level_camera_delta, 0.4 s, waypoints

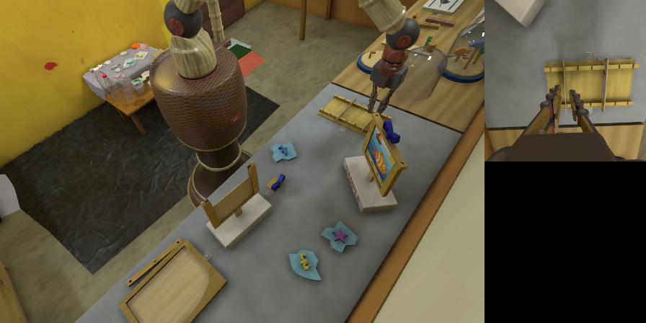R 393 704 727, -1 100 0, -73 0 69, 18. Base. Camera 1577, -11 79 61, 99 13 0

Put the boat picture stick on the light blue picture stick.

R500539499
